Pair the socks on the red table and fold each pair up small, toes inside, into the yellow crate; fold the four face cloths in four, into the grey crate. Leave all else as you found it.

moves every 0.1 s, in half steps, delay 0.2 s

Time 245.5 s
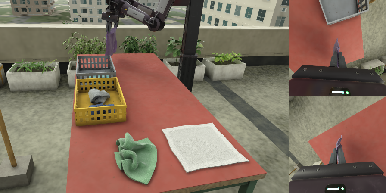C528 R447582714485599502598516485004e537559736 L440583660485599503402485515004e525557620

hold
hold
hold
hold
hold
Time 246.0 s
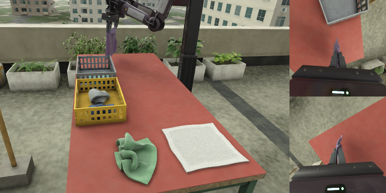C528 R447582714485599502598516485004e537559736 L440583660485599503402485515004e525557620

hold
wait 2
R504510499 L503508497
R506526499 L503520497
R512540497 L508534498499500502500
R518548496 L516544498
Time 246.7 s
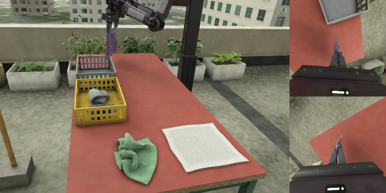C528 R447583714485599502598516485004e538559736 L440584660485599503402485515004e525557620

R530546495500502500500 L530544495
R543538492 L541536493500502500500
R550532493500500498500 L550532493500502498500
R550532493 L550532493
R548534493 L548534493500500498500
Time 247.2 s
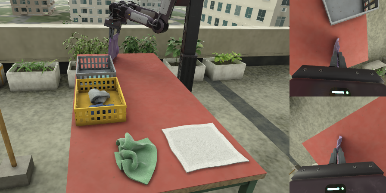C528 R454595712485599502598515485004e546560737 L445595659485599502402485515004e533559618

R546536494500502498500 L547536491
R546536494 L547536491500500498500
R547534491500500498500 L546536494
R547534491 L546536494500500498500
R546536494 L548536493
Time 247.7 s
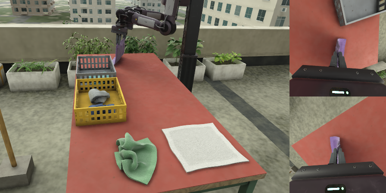C528 R467605711487599502598513484004e558560739 L458605657487599502402487515004e544561613

R548538493500502498500 L548536493500500498500
R548536493 L545536492
R548536493500500498500 L545536492500502498500
R546536494499500496500 L548536493
R545536492 L548536493499500496500
